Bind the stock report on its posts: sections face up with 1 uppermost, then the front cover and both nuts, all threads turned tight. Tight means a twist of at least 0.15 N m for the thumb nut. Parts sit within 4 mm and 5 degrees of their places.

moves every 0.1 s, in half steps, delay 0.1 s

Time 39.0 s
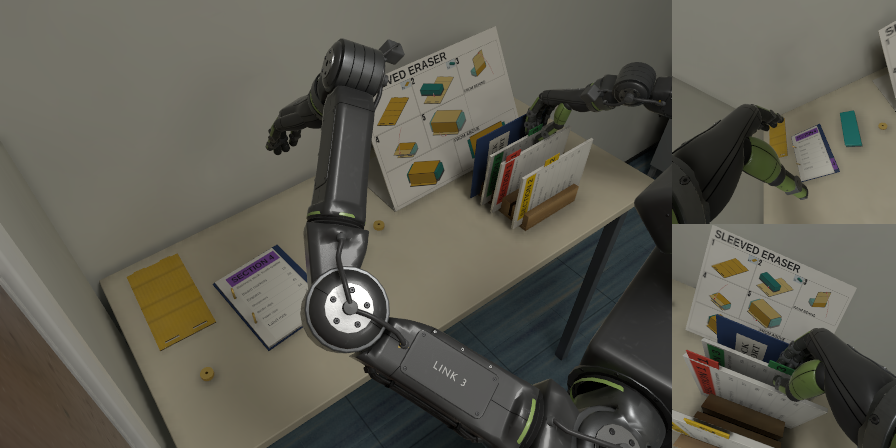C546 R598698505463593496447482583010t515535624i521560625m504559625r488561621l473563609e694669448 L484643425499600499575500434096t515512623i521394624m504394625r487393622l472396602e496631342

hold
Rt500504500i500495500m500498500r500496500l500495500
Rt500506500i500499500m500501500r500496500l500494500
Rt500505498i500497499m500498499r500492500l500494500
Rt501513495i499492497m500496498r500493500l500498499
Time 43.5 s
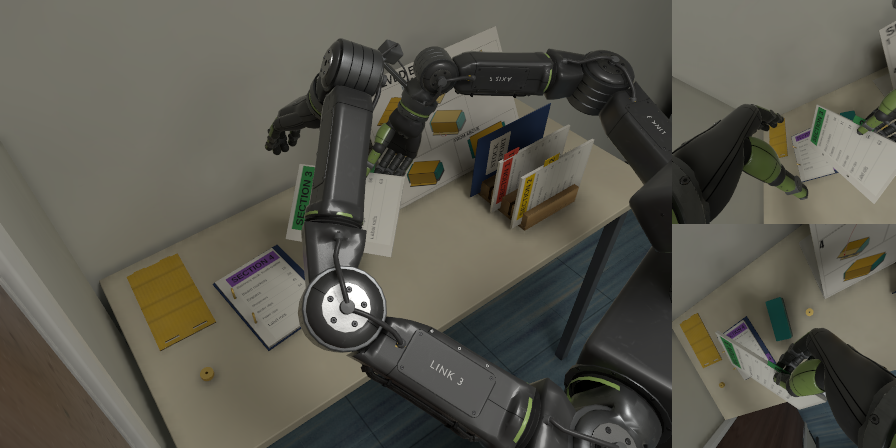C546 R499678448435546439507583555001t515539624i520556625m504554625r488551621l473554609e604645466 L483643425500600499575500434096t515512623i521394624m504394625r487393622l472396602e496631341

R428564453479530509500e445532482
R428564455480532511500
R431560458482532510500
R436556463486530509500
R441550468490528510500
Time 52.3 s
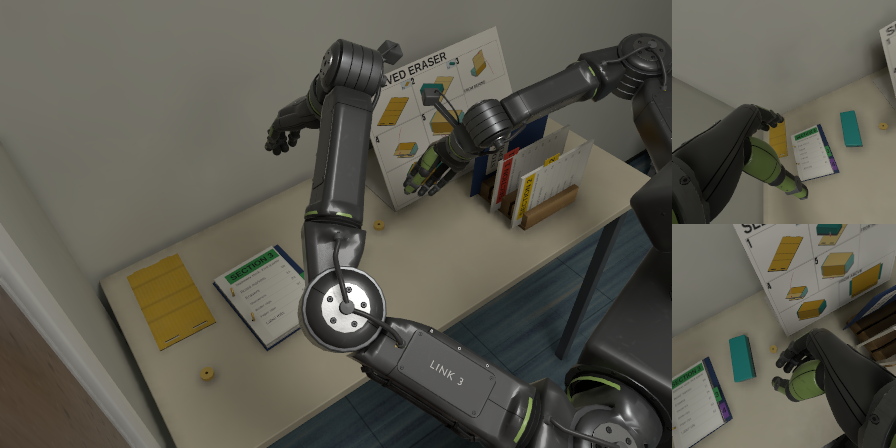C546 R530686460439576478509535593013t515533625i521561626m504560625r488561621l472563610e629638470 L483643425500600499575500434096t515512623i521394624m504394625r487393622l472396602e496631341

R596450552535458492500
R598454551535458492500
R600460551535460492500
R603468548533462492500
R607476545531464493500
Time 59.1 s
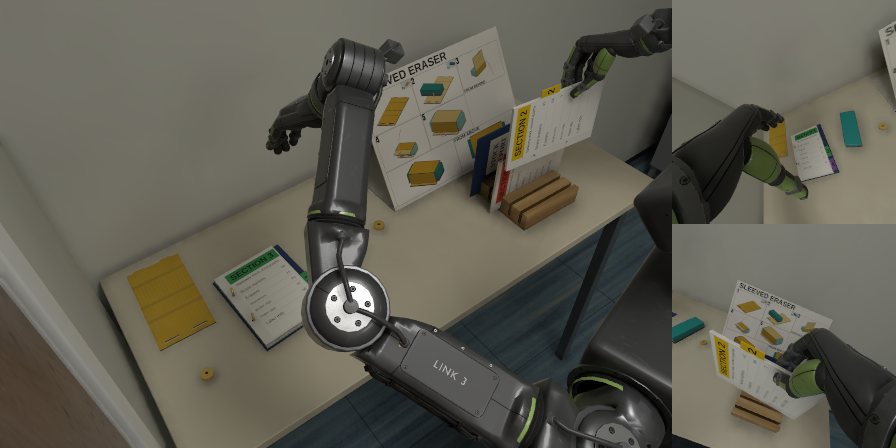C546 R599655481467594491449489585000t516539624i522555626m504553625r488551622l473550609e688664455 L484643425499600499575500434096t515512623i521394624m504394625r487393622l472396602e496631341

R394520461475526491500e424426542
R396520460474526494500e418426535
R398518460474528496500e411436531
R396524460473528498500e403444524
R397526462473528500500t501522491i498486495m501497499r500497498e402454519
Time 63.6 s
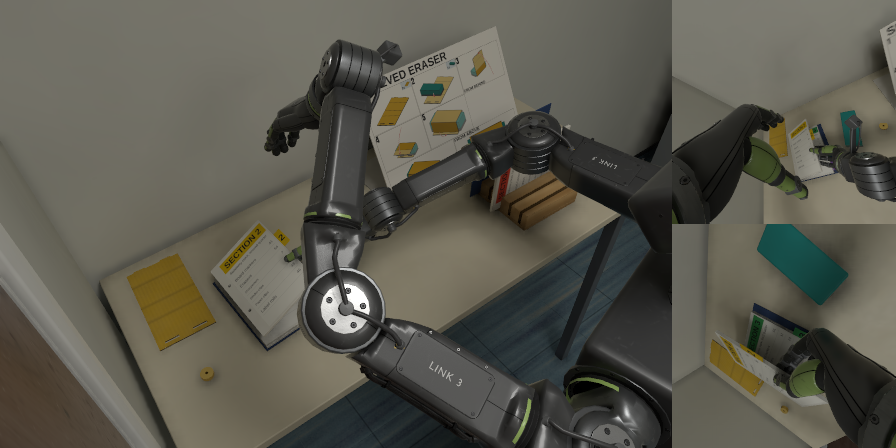C546 R465711432405521478512592536001t515538624i520555626m505554625r487550621l473550609e578662451 L483643425500600499575500434096t515512623i521394624m504394625r487393622l472396602e496631341

hold
R502500501
R502504501500498502500
R504508499499498502500
R504510501498500500500
R507512503496504499500
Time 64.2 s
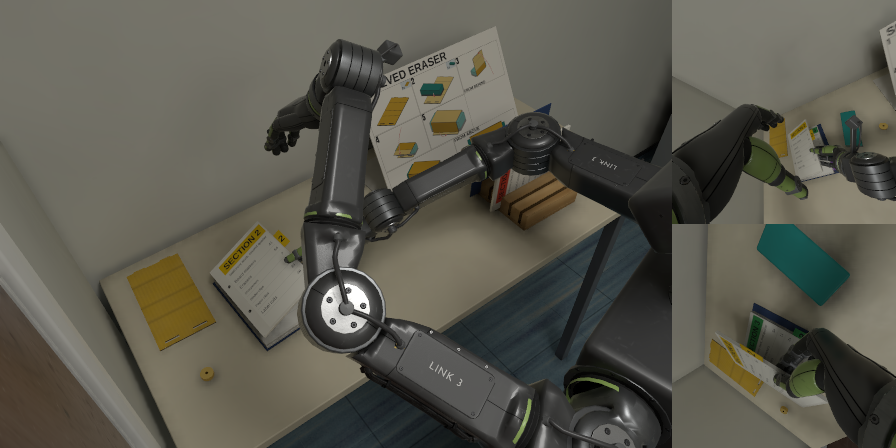C546 R466713432405521477512593536001t515538624i520555626m505554625r487550621l473550609e579664451 L483643425500600499575500434096t515512623i521394624m504394625r487393622l472396602e496631341

R509516502494506499500
R509518502493506497500
R509518504493506496500
R509518502492506494500
R507516503496506491500
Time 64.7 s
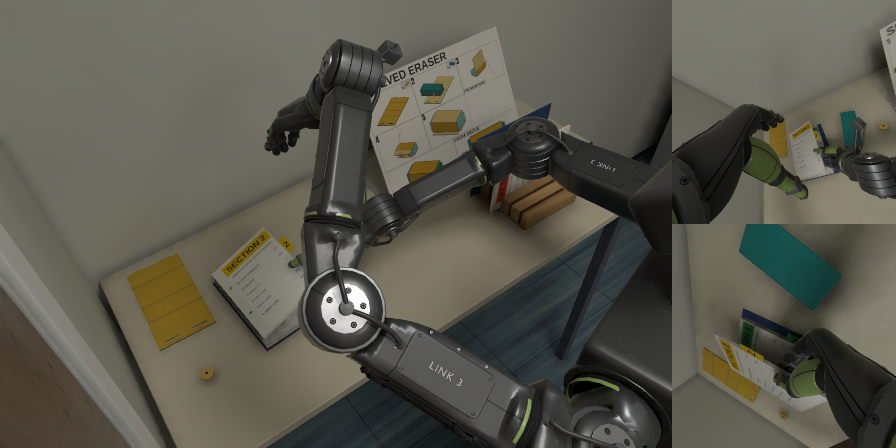C546 R467718433404522481516594529001t515539624i520555626m504554625r487551621l473550609e579667451 L483643425500600499575500434096t515512623i521394624m504394625r487393622l472396602e496631341

R504512501500506490500
R504510499502504489500
R504504499502502491500
hold
hold
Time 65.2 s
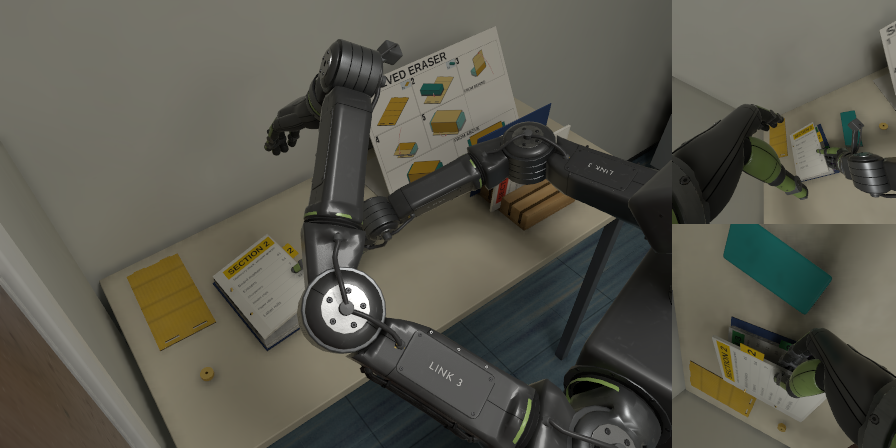C546 R467722433406531484525592528000t515539624i520555626m504554625r487551621l473550609e577667449 L483643425500600499575500434096t515512623i521394624m504394625r487393622l472396602e496631341

hold
R502502500502502491500
R502506500506506480500
R500506498506508474500
R500504498504506474500t501521491i500484493
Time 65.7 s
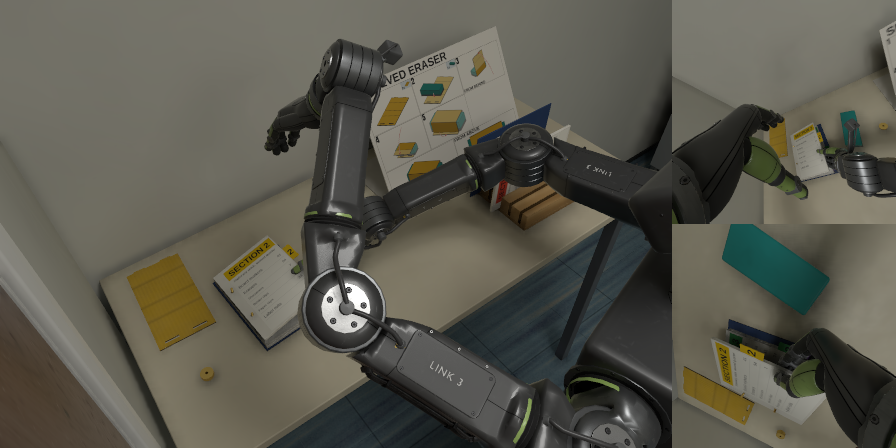C546 R467723433409540487535589530000t515539624i520556626m504554625r487551621l473551609e572666444 L483643425500600499575500434096t515512623i521394624m504394625r487393622l472396602e496631341

R500504498503506479500e475514463
R501504498504506481500t500515494i500487495m500498499
Rt500505499i500495499m500499500r500499500l500499500e482514475
R502500500501502496500t500499500i500501500m500501500r500501500l500500499
Rt500497500i500502500m500503500r500503500l500502500
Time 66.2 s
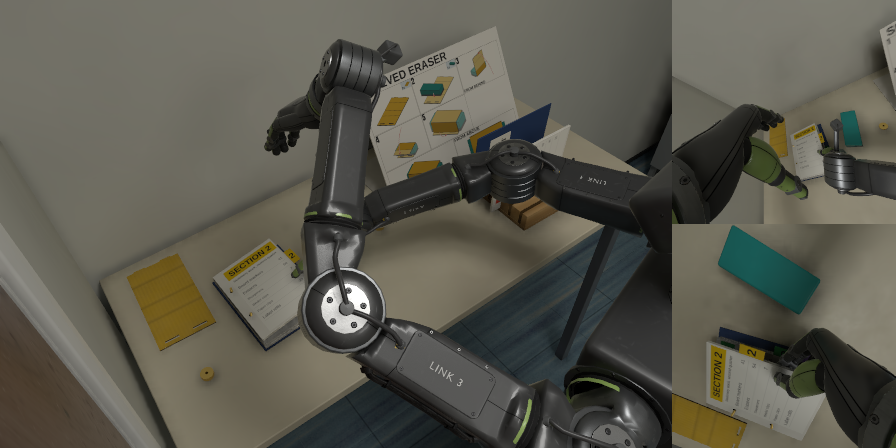C546 R467725433416554492549581531002t515539624i520557627m504555626r487552622l472553610e568668438 L483643425500600499575500434096t515512623i521394624m504394625r487393622l472396602e496631341

Rt500497499i499503499m500504499r500504500
Rt500498500m500503500r500503500l500502500
Rl500502500
Ri500501500
R504496501l501500499
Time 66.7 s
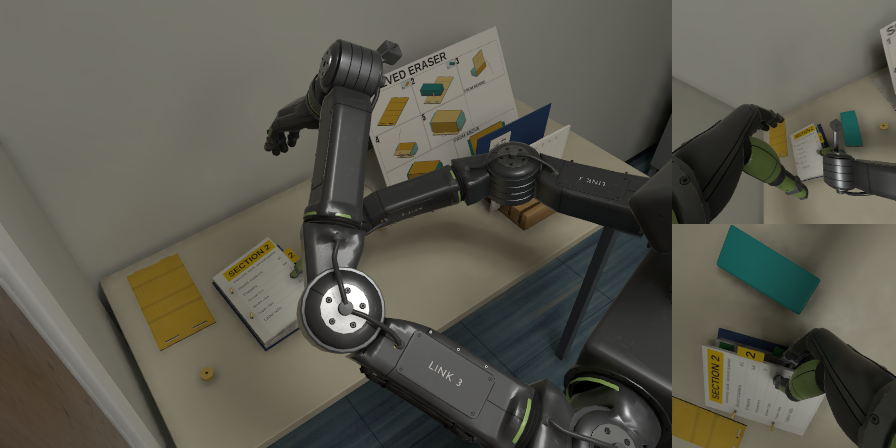C546 R467726433417555492550581531009t515535624i519560626m504559625r487556622l472557610e568668437 L483643425500600499575500434096t515512623i521394624m504394625r487393622l472396602e496631341

R510496506t500501500
R516496509e514510517
R526496506l500499499e516514525
R534496504l500498500e526508533
R539492501
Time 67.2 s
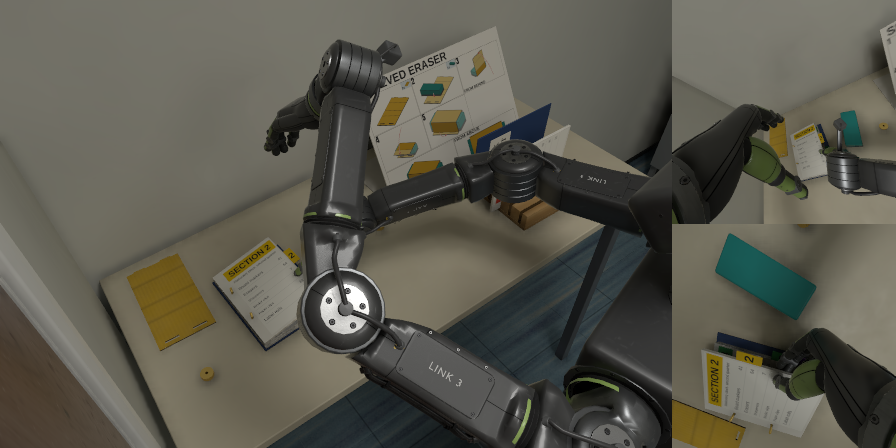C546 R471725434417555492550581531009t515536624i519561626m504559626r487556622l472557609e572669443 L483643425500600500575500434096t515512623i521394624m504394625r487393622l472396602e496631341

R539488501
R535478500i500501500r500503499l500504500
R529466500t500499500i501500500l500506500
R520460499i502499500
R513464501
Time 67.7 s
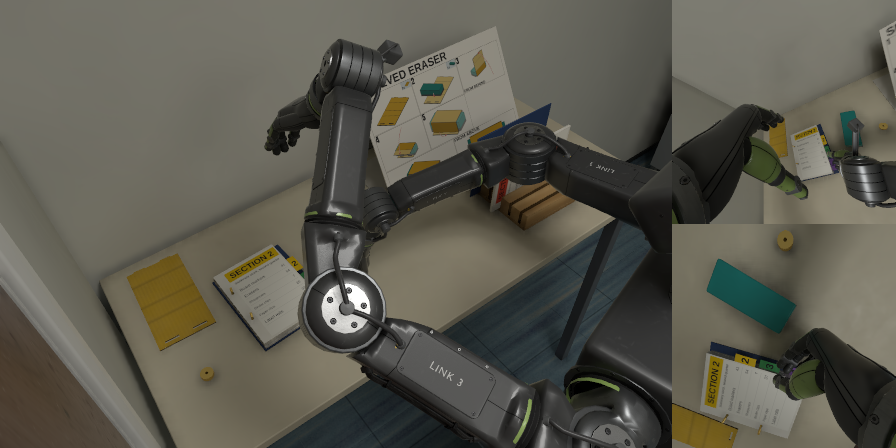C546 R480720435416554493550581531009t515536624i520561626m504559626r487559621l473560609e578665450 L483643425500600500575500434096t515512623i521394624m504394625r487393622l472396602e496631341

R506478501i501498499r501500500
hold
hold
hold
hold
R521482510501492496500t500498500i500502500m500502499r500502500l500502500
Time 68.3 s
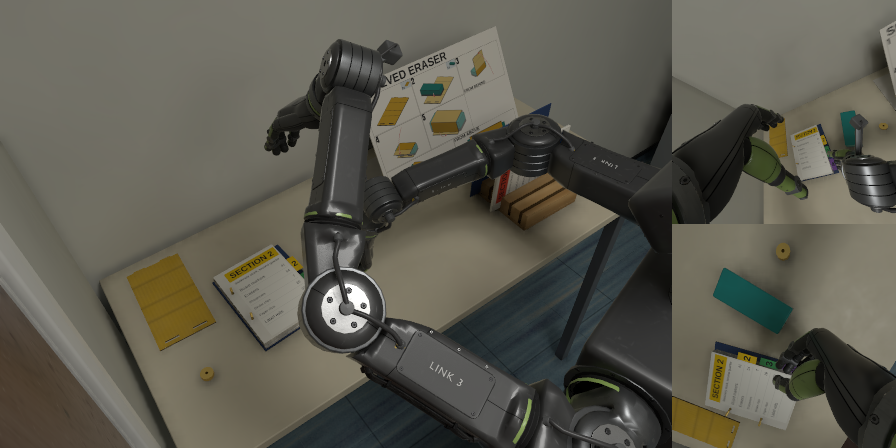C546 R481716435417555492550581531008t515535624i521559625m504559626r488560621l473561609e578664451 L483643425500600499575500434096t515512623i521394624m504394625r487393622l472396602e496631341

R540464522504484493500m500502499
R557450532508478490500m500501500
R568444538509474486500
R578438546511470485500
R585436548513468485500
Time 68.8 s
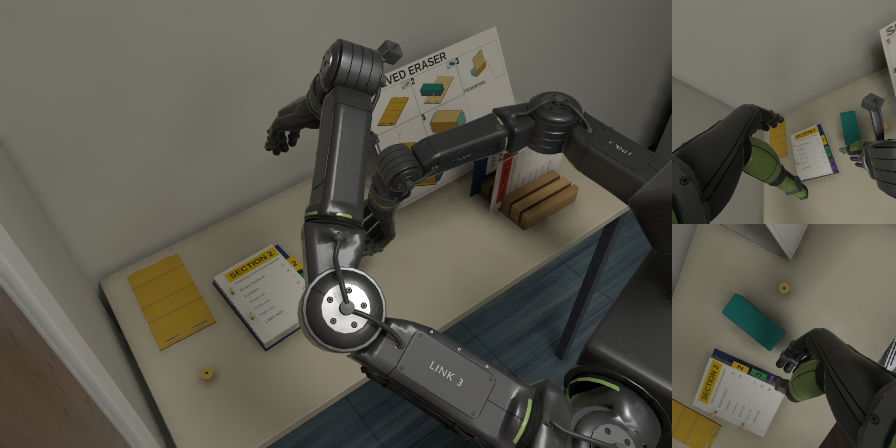C546 R496704443426564480550573547012t515533624i521561625m504560625r488562621l473563609e591655461 L483643425500600500575500434096t515512623i521394624m504394625r487393622l472396602e496631341

R588436552515466484500
R590440551517464484500
R592444553519464483500
R594446552519464485500
R596450552520464487500
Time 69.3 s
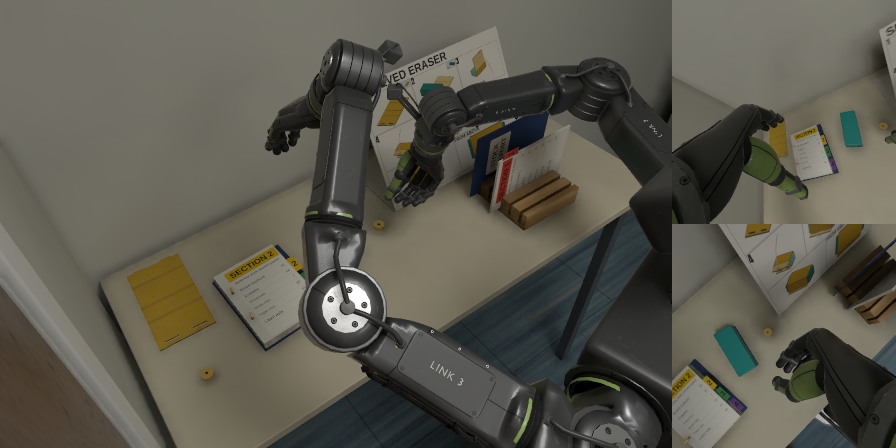C546 R522689457445578470540556572012t515533624i521561625m504560625r488562621l473563609e612646469 L483643425500600499575500434096t515512623i521394624m504394625r487393622l472396602e496631341

R597454554522462489500
R597458554524462490500e591484512
R598462553524462490500
R598468553525462492500
R600474553528460496500
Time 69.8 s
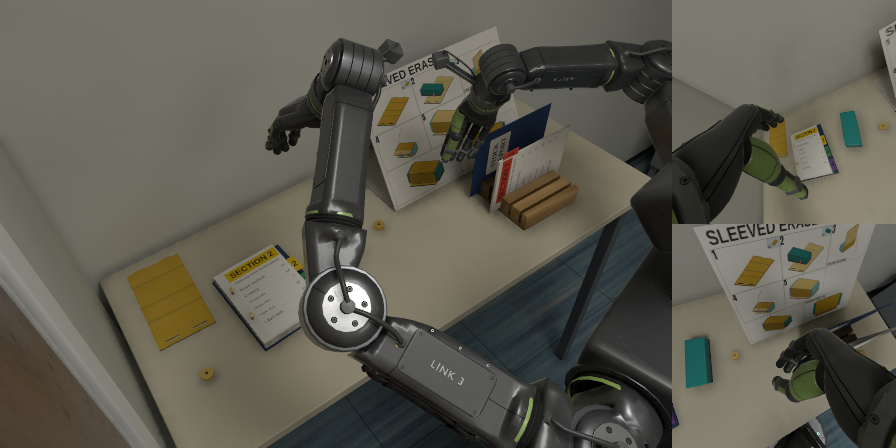C546 R549679472463588472514535593012t515533624i521561625m504560625r488562621l473563609e638644472 L484643425500600499575500434096t515512623i521394624m504394625r487393622l472396602e496631341

R602480550528460498500
R602484550529458500500
R602490550529458501500
R601496548530458503500
R596504543528458508500
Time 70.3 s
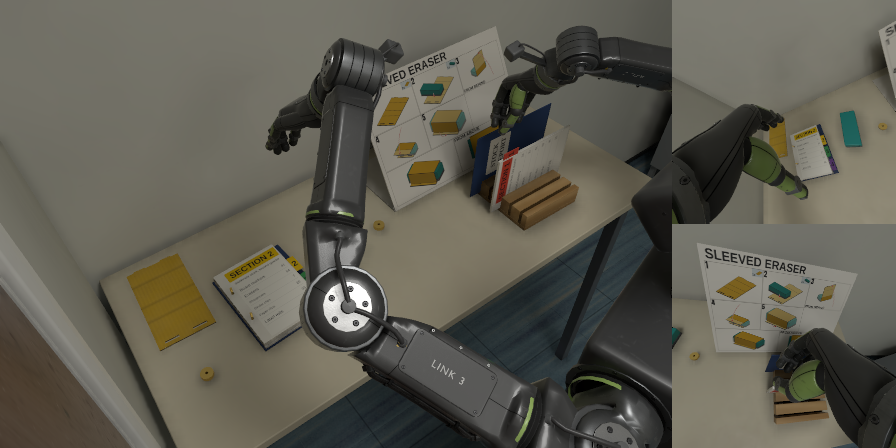C546 R578676488471594484476509597012t515533624i521561625m504560625r488562621l473563609e670655466 L484643425500600499575500434096t515512623i521394624m504394625r487393622l472396602e496631341

R589510539527460508500
R579514533525464511500
R570518527521466512500
R558524521519470510500e553540445
R545528518514478507500
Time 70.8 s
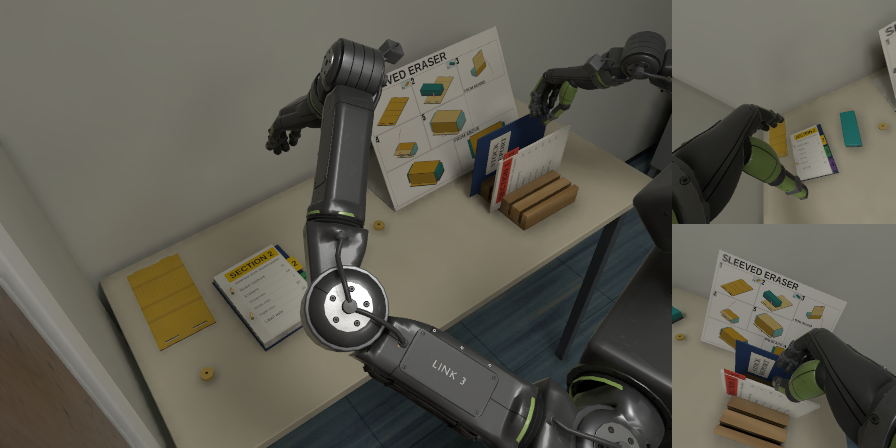C546 R598682497465594494446485583012t515533624i521561625m504560625r488562621l473563609e693667449 L484643425500600499575500434096t515512623i521394624m504394625r487393622l472396602e496631341

R527530510509486504500
R513530503505494503500
R504518499
hold
hold
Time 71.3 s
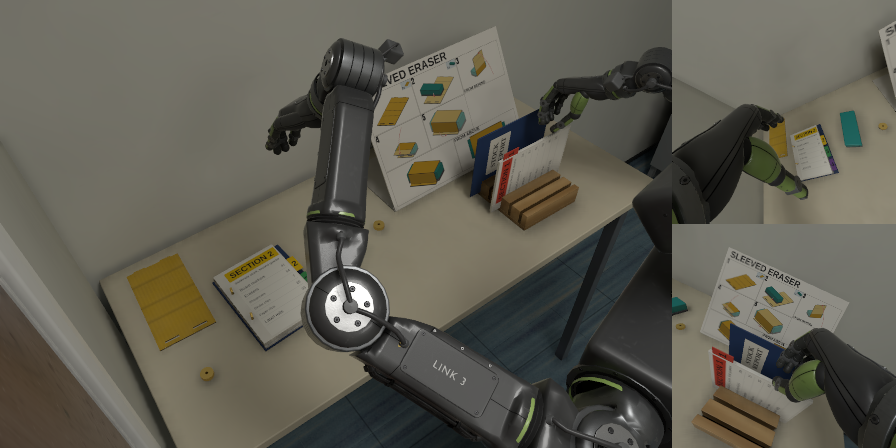C546 R602688499463593496442480579012t515533624i521561625m504560625r488562621l473563609e697670445 L484643425500600499575500434096t515512623i521394624m504394625r487393622l472396602e496631341

hold
hold
hold
R499498494
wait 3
R499508496
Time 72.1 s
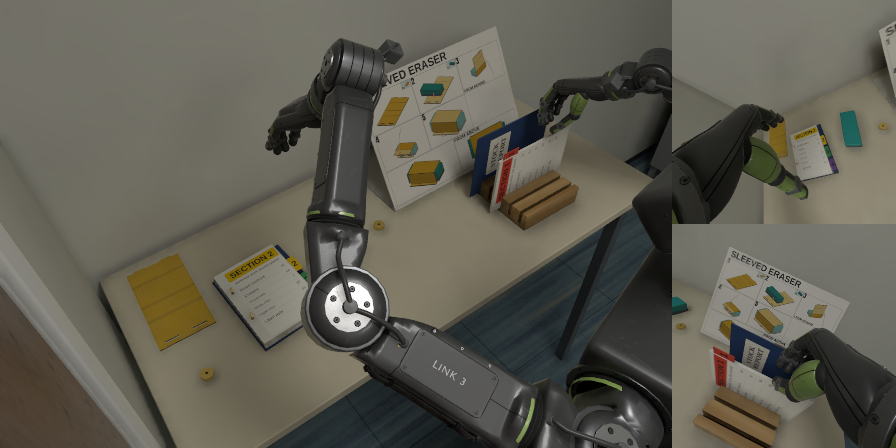C546 R602688499463593496442480579012t515533624i521561625m504560625r488562621l473563609e697670445 L484643425500600499575500434096t515512623i521394624m504394625r487393622l472396602e496631342

R499520496
R501526496
R501526498
R501526498
R500526498
